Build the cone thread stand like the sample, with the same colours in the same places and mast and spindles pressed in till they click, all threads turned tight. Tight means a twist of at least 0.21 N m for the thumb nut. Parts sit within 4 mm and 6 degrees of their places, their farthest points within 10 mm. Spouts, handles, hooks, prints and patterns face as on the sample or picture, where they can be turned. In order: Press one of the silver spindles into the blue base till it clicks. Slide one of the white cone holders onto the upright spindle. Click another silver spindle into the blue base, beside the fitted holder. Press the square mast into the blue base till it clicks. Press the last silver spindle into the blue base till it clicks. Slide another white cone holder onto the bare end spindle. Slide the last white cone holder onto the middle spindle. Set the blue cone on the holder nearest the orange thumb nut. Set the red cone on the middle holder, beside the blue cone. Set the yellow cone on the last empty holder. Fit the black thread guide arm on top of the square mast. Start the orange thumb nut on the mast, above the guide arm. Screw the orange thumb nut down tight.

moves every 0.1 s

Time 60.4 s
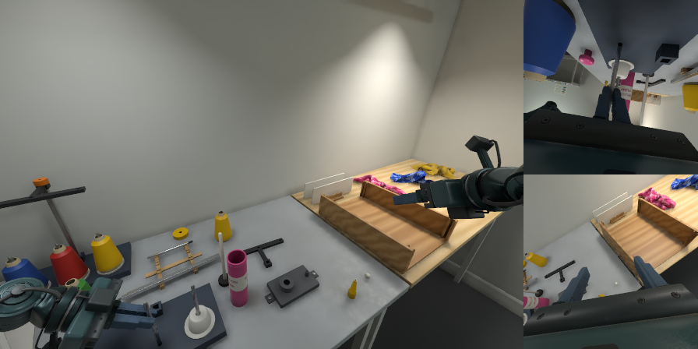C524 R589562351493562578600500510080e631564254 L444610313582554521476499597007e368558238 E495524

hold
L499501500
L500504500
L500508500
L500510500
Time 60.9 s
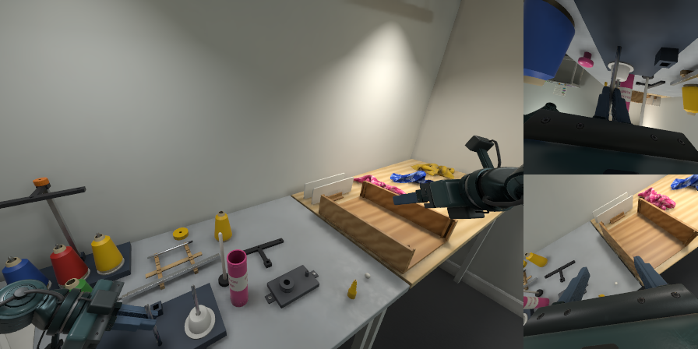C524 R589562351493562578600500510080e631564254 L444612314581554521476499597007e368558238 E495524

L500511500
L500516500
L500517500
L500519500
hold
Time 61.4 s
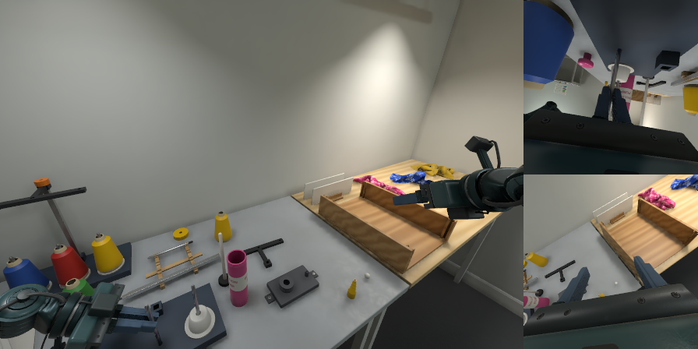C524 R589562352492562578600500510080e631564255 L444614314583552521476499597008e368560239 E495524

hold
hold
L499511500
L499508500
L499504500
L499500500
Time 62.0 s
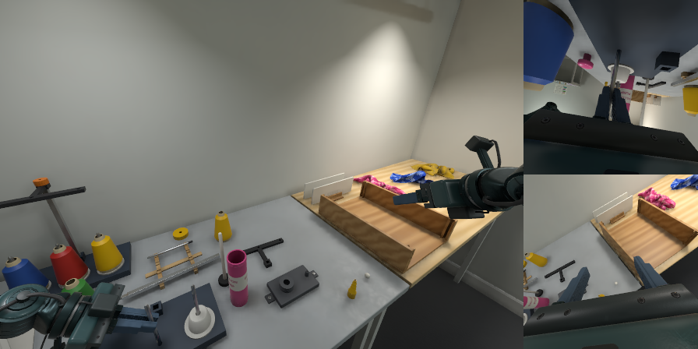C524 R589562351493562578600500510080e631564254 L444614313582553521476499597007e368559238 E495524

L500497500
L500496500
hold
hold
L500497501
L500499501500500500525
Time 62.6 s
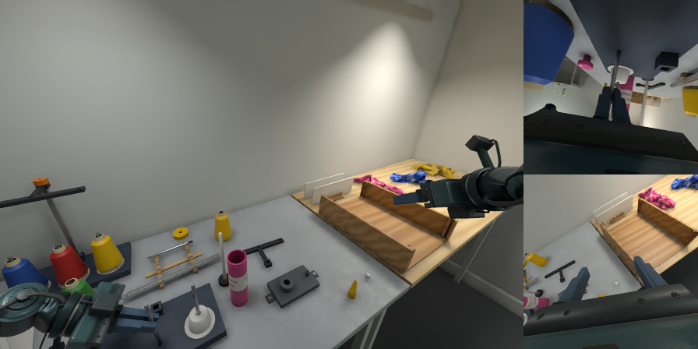C524 R589562351493562578600500510080e631564254 L444614313581555521476499597007e368559238 E495524

hold
L499502499
hold
hold
hold
hold
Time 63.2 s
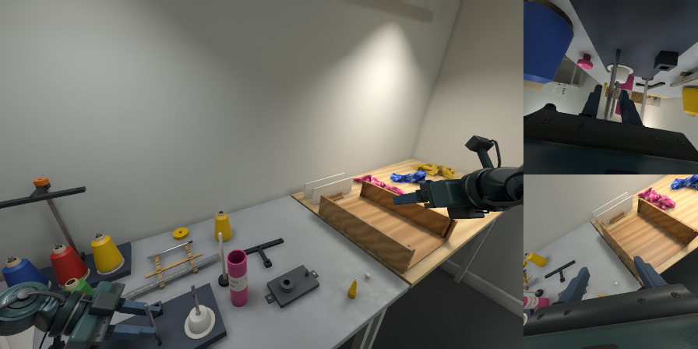C524 R589562351493562578600500510080e631564254 L444613314581554521476499597032e368559238 E495524

hold
L498499499
L495497498
L489493497
L483489496500500500495
L479486496502502501500
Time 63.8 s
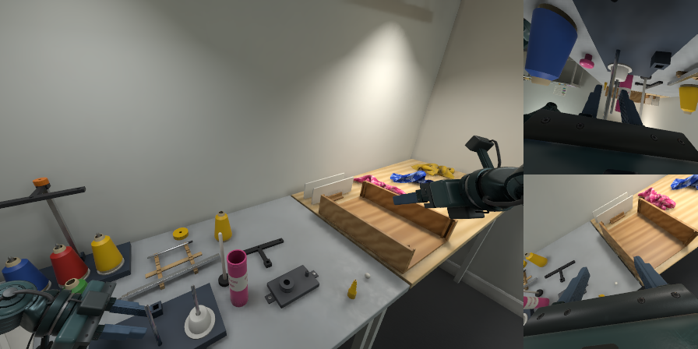C524 R589562351493562578600500510080e631564254 L440611312581555521476499597031e367556235 E495524

L479485496505504502500
L484489497509508504500
L489494499512512506500
L495498501514515507500
L499500503516516508500
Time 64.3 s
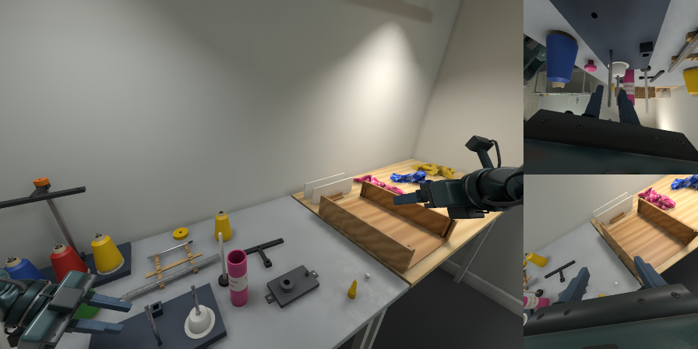C524 R589562351493562578600500510080e631564254 L432606311580558517494480598027e367554233 E495524

L500501504517516508500
L500502505517517508500e501501509
L500503507517517509500
L500503508517517509500
L499504509517518509500
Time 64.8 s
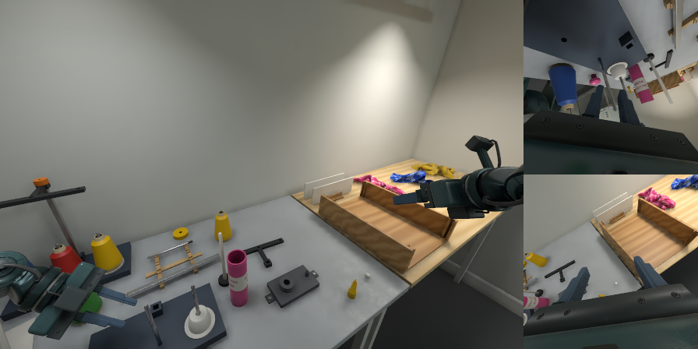C524 R589562351493562578600500510080e631564254 L432607314574566512529453583027e368555238 E495524

L499504511517518508500
L499505512517518508500
L499506512517517508500
L499505512517517508500
L499505513517518508500
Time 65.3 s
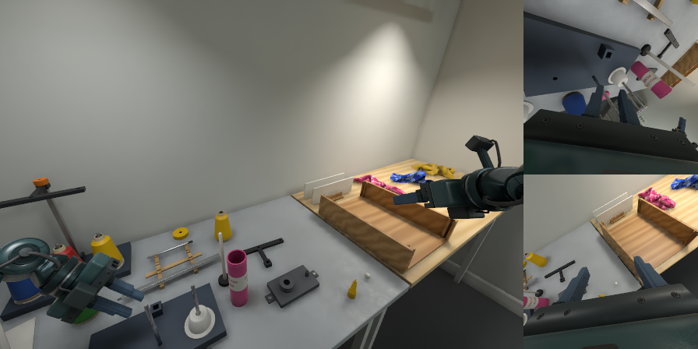C524 R589562351493562578600500510080e631564254 L431609320567574511560438550027e369558244 E495524

L499506515517518508500
L500507516517517508500
L499507517517517508500
L499507517517518508500
L499506518517518508500
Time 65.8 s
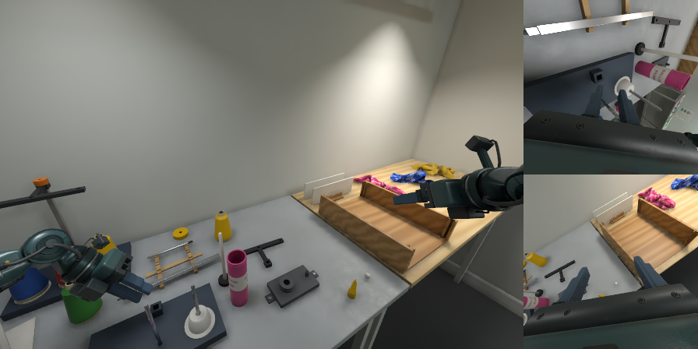C524 R589562351493562578600500510080e631564254 L431613329559580514580440506027e372561251 E495524

L500506518517518508500
L500507519517518508500
L500507519516517508500
L500507521517518507500
L500507522517518507500e507503512
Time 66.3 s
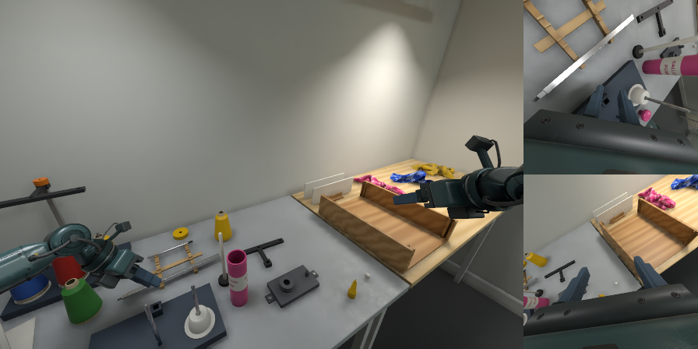C524 R589562351493562578600500510080e631564254 L431617339553582520582457462027e376564258 E495524

L500507522517518507500
L501506521517518507500
L502507521517518507500
L501506521517517507500
L501505519515516506500
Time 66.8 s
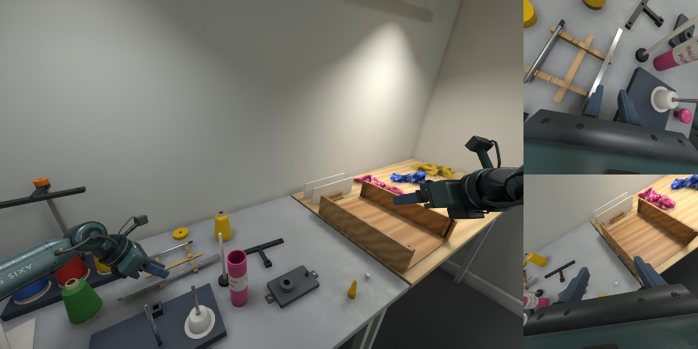C524 R589562351493562578600500510080e631564254 L431621351550582529566485427027e380567264 E495524

L501504516513513505500
L501503512509509503500
L500502507505505502500
L500500503502502501500
L500500501501501500500
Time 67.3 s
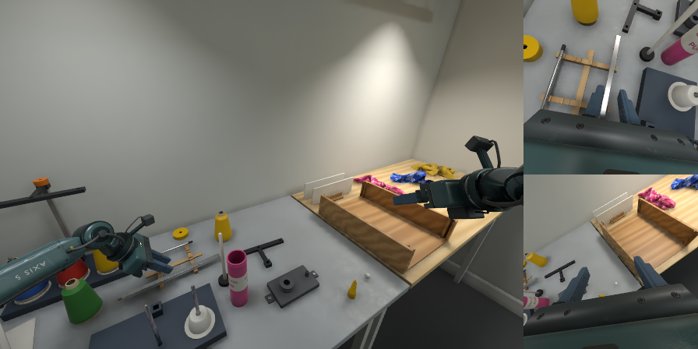C524 R589562351493562578600500510080e631564254 L431622356550580533555500416027e383569267 E495524

hold
hold
hold
L502503502
L504507504
L508513506500501500500
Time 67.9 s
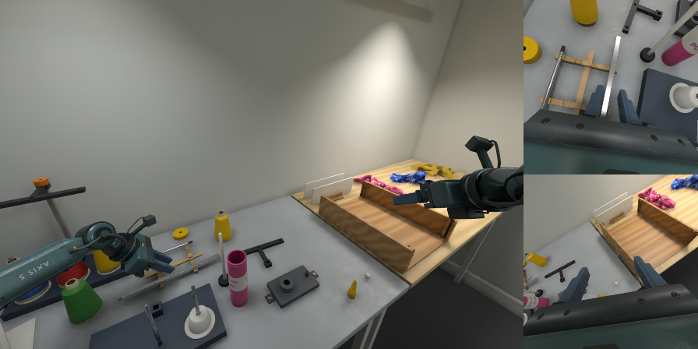C524 R589562351493562578600500510080e631564254 L432624357551580533554500416027e384570268 E495524

L511517508
L512519509
L512520509
L511517508
L509513506
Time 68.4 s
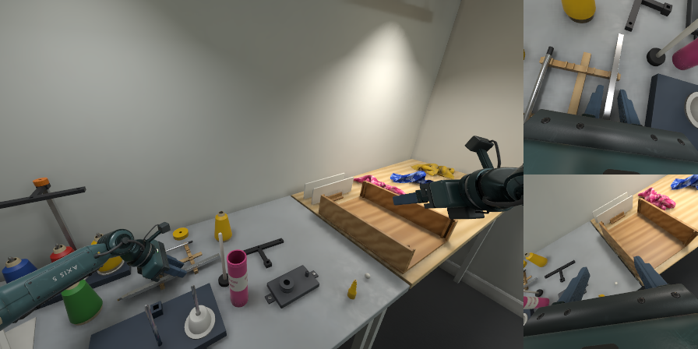C524 R589562351493562578600500510080e631564254 L438634362551580532553500415027e390575273 E495524

L505508504
L503504502
L501502501
hold
hold
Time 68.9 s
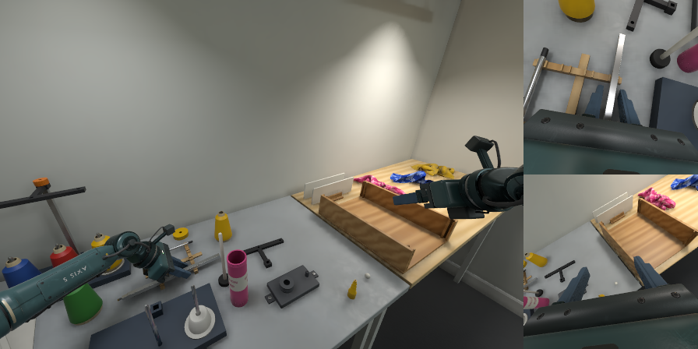C524 R589562351493562578600500510080e631564254 L440636363551580532554500416027e392576275 E495524

L500500500500501500473
hold
hold
hold
hold
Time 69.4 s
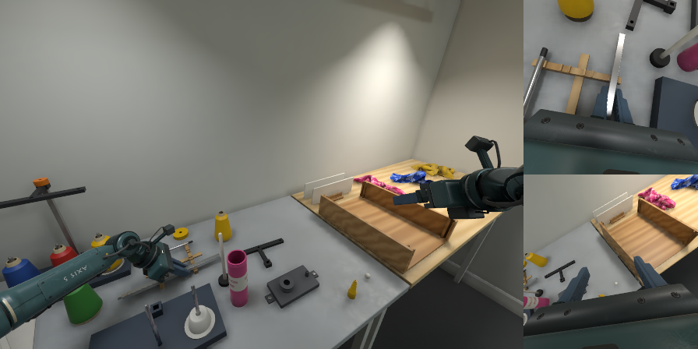C524 R589562351493562578600500510080e631564254 L440636363552580532553500415012e392576275 E495524

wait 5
L499499500
hold
hold
hold
L500495500
L500491500
L500484499500499499500
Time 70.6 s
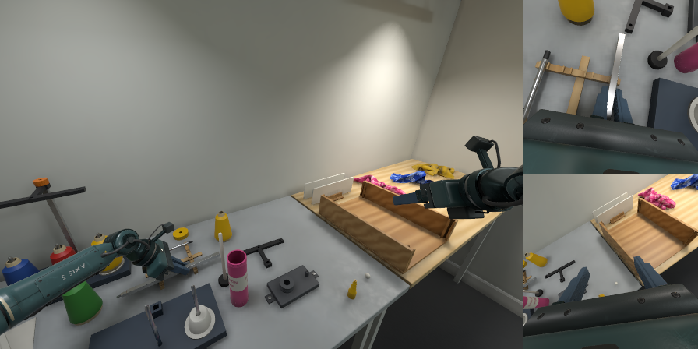C524 R589562351493562578600500510080e631564254 L440633363552580532553500415011e392576275 E495524

L499477497498498499500
L499472493495495497500
L499471488492491495500
L498473484489487493500
L498475480486483492500
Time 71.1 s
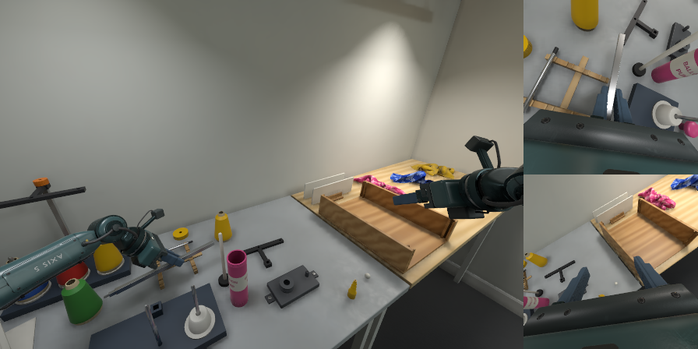C524 R589562351493562578600500510080e631564254 L439619357553579530566484426011e386570271 E495524

L498478480485482491500
L498481481485482490500
L498483482484482490500
L498484483483482490500
L499484484484482490500
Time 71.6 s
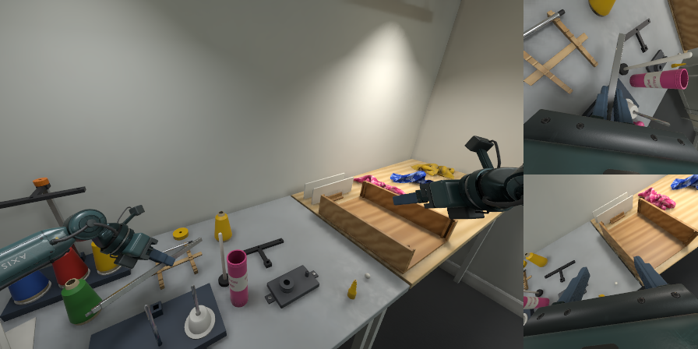C524 R589562351493562578600500510080e631564254 L438609348558577526580454462011e379565264 E495524

L499485485484482490500
L498487486484482490500
L498488487484482490500
L499489488483482490500
L498489489483481490500e493491490
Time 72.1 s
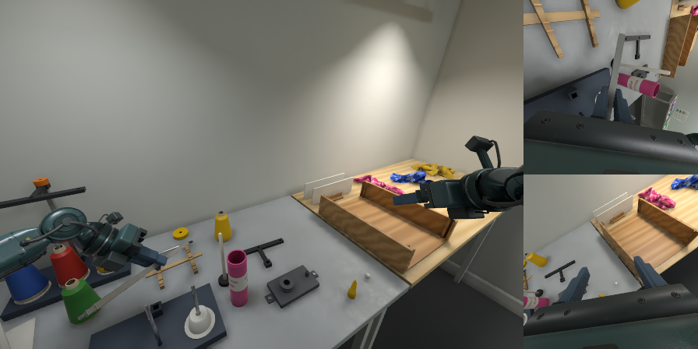C524 R589562351493562578600500510080e631564254 L437602340563574524574434507011e375562258 E495524

L498490490483481490500
L499491490484482490500
L499492491484482490500
L499492493484482490500
L499493494484482491500
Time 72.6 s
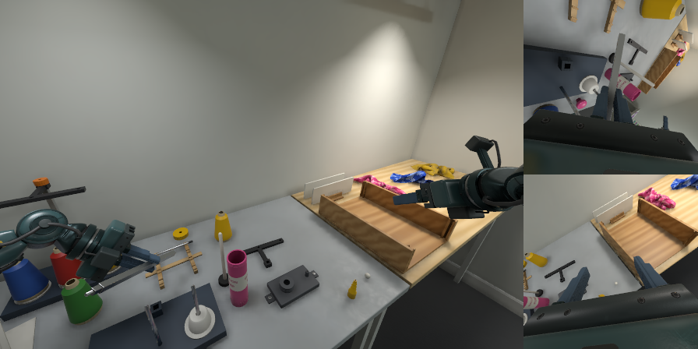C524 R589562351493562578600500510080e631564254 L437597336568569525554430546011e372558252 E495524

L499494494484482491500
L499494494484482490500
L499495494484482490500
L499496495483482490500
L499496496483482490500
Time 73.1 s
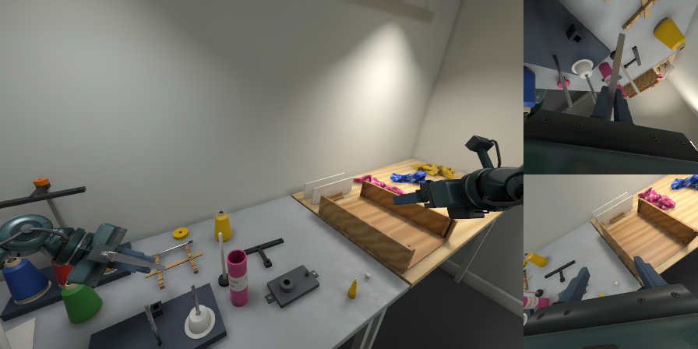C524 R589562351493562578600500510080e631564254 L436594333571564529516445582011e370556247 E495524

L499496497484482491500
L499496497484482491500
L499497498484482491500
L499498498484482490500
L499498499484481490500
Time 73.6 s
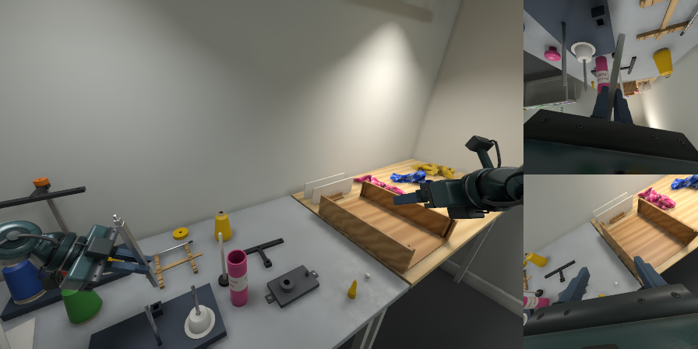C524 R589562351493562578600500510080e631564254 L436593332571561535478473594011e369555243 E495524

L498498499483482490500
L499498499485484492500
L500499500488486493500
L500500500492490495500
L499500500495495497500
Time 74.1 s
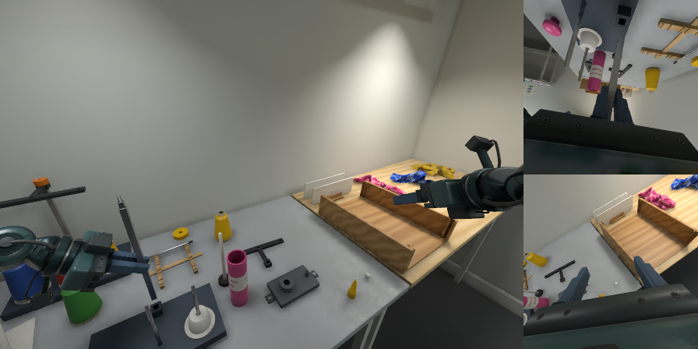C524 R589562351493562578600500510080e631564254 L435592331570560539453498588011e368553241 E495524

L499500500497497499500
L500499500
hold
hold
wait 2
L500500500500500499500
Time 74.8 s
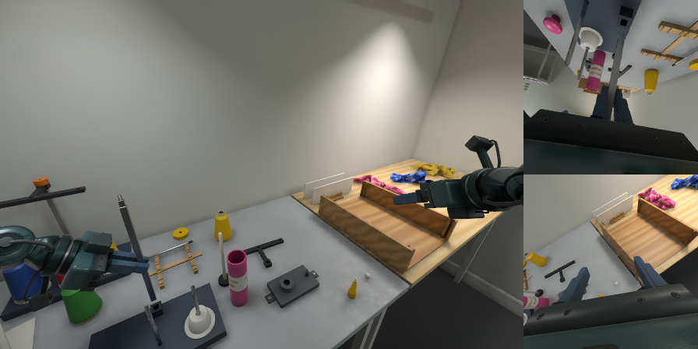C524 R589562351493562578600500510080e631564254 L435592331569561539451500587011e368553241 E495524

hold
hold
hold
L498502500500500498500
L496504501499500495500
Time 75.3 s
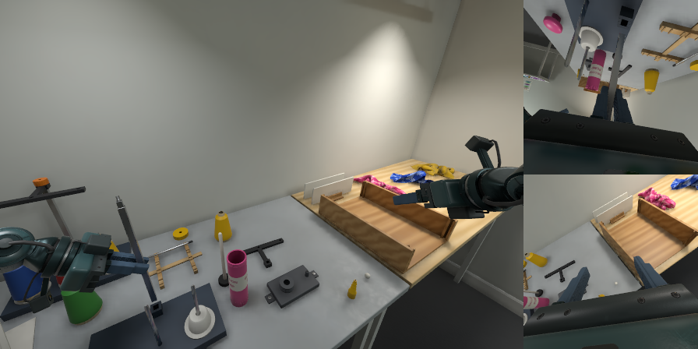C524 R589562351493562578600500510080e631564254 L434593331571559539451501587011e368553241 E495524

L494507502498500492500
L493510502497500490500
L492511502497500489500
L492510502497500490500
L494510501498500493500
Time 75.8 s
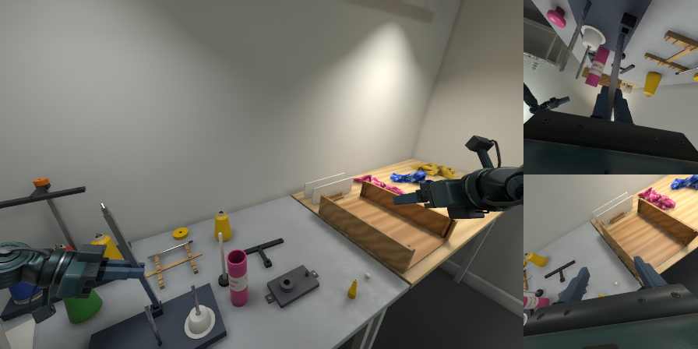C524 R589562351493562578600500510080e631564254 L431598332581547536453514587011e369557241 E495524

L497509500499500497500
L499507500
L500504500
L500505500
hold
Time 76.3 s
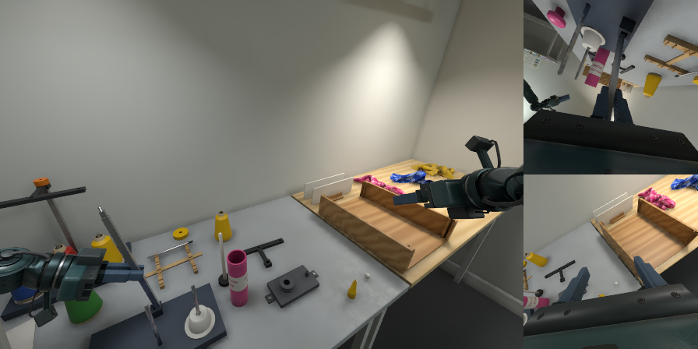C524 R589562351493562578600500510080e631564254 L430600333582545536453516587012e369558242 E495524

hold
L501502500
L500500500
L498499501
L495500501500500500500
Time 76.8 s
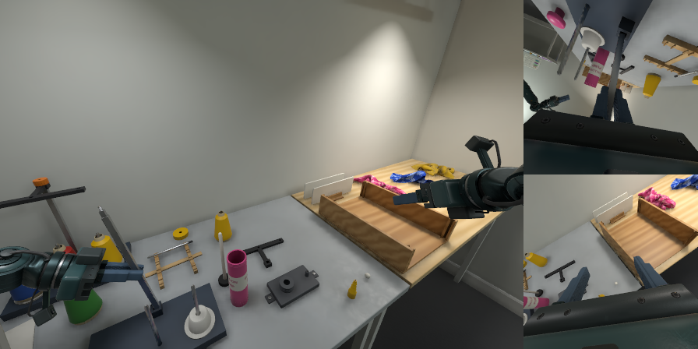C524 R589562351493562578600500510080e631564254 L429599333581546536453516587011e369558241 E495524

L494500501
L496500501
L499501501501500502500
L501503500502500505500
L505504499503500507500
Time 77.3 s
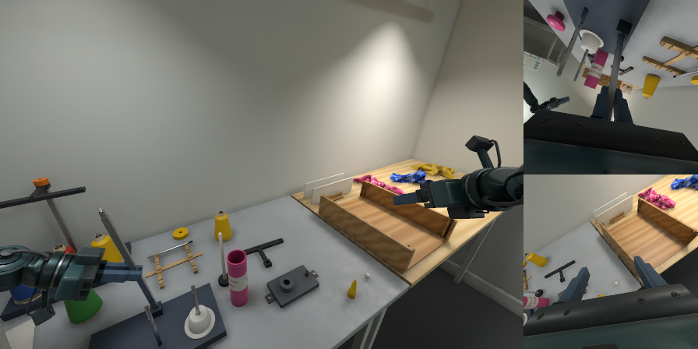C524 R589562351493562578600500510080e631564254 L429600333580548535453514587012e369558242 E495524

L507504498503500509500
L509503498503500509500
L510503498503499509500
L509503498503500508500
L508502498503500507500
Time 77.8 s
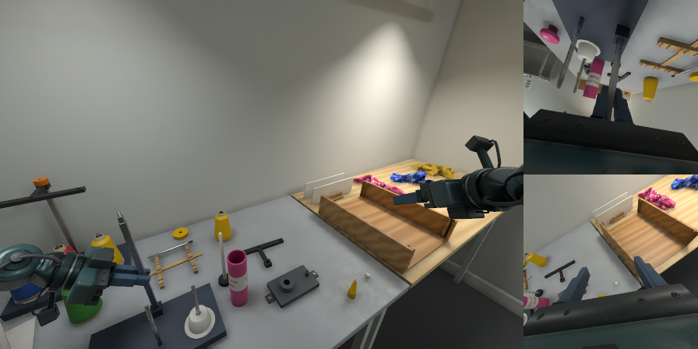C524 R589562351493562578600500510080e631564254 L433602332572558538452503587012e368556241 E495524

L506501499
hold
hold
L501502500
L500505500
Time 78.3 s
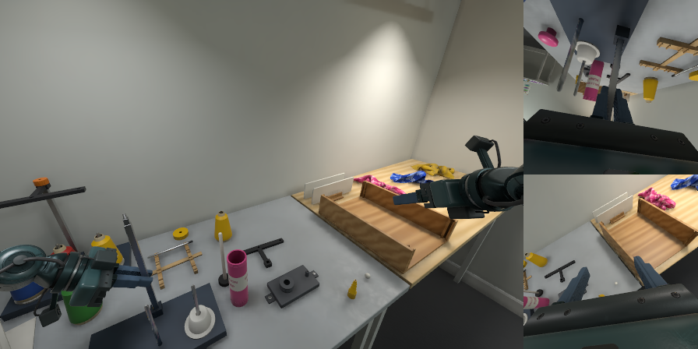C524 R589562351493562578600500510080e631564254 L435603331570560539451500587012e368556242 E495524

L500509500
L500511500
L500512501
L500517500
L499520500
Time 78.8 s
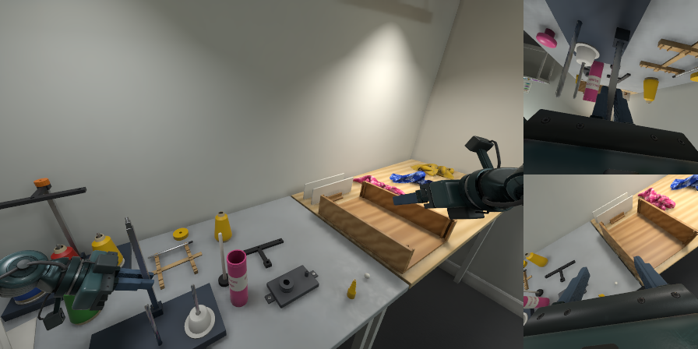C524 R589562352492561579600500510080e631564255 L435605332571558540451499587012e368557243 E495524

L499521500
L498520501
hold
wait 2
L498514501
L498511501
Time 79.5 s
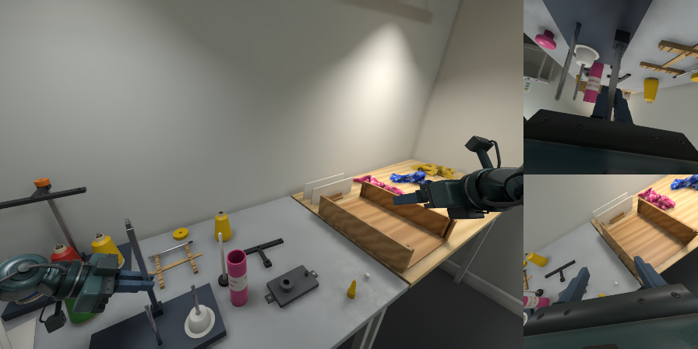C524 R589562352492561579600500510080e631564255 L435606332571558540452499587012e368558242 E495524

L498505501
L498500501
L498497501
L498496501
L498495501
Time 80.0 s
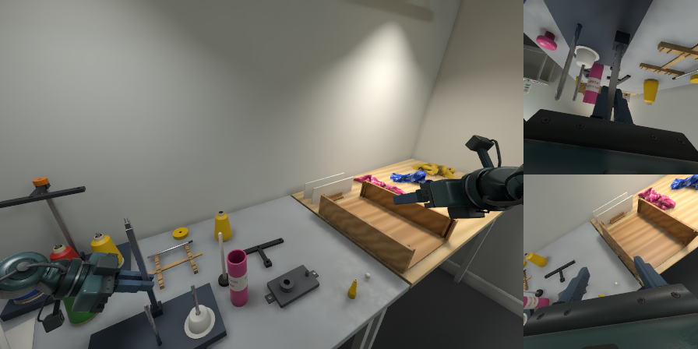C524 R589562351493562578600500510080e631564254 L435606331570559539452500588012e369557241 E495524

hold
hold
L498497501
L498498501500500500524
L498499501
hold
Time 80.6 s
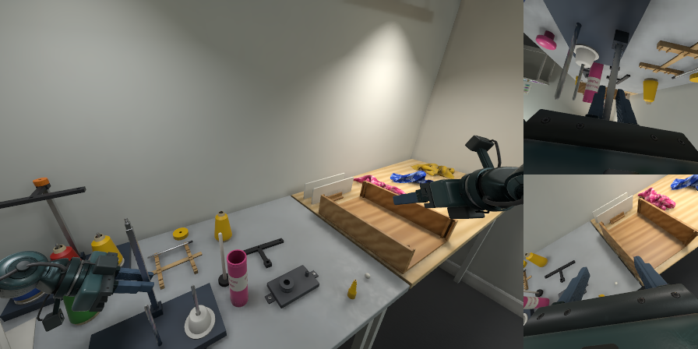C524 R589562351493562578600500510080e631564254 L435606331570559539452499588025e369557242 E495524

L500501500499500500500
hold
hold
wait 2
L498498499
L495496497
